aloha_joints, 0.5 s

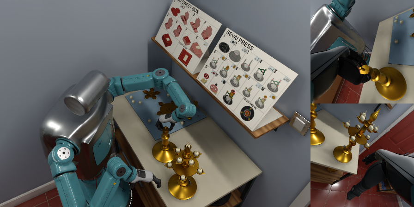R joints 67 45 -30 129 65 -103 34, 462 -194 248, 0 0 -100, 90 43 0, 96, tips 15 -12 123, 21 106 124, 4 106 125. L joints 110 29 -95 80 131 -111 -118, 449 169 226, -1 -1 -100, 100 8 -1, 27, tips 16 -25 124, 24 -67 125, 6 -67 125. Torso joints 246. Base. Camera 697 -719 1347, -23 67 -71, 95 32 -1
[1.924, 0.509, -1.656, 1.402, 2.291, -1.940, -2.060, 0.28, 0.016, -0.025, 0.124, 0.024, -0.067, 0.125, 0.006, -0.067, 0.125, 1.163, 0.785, -0.522, 2.258, 1.142, -1.790, 0.601, 1.00, 0.015, -0.012, 0.123, 0.021, 0.106, 0.124, 0.004, 0.106, 0.125, 0.246, 0.000, 0.000, 0.000]

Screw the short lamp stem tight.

[1.928, 0.497, -1.661, 1.402, 2.280, -1.951, -2.080, 0.13, 0.014, -0.031, 0.123, 0.024, -0.065, 0.125, 0.006, -0.066, 0.124, 1.161, 0.786, -0.521, 2.258, 1.142, -1.789, 0.600, 1.00, 0.015, -0.012, 0.123, 0.021, 0.106, 0.124, 0.004, 0.106, 0.125, 0.246, 0.000, 0.000, 0.000]
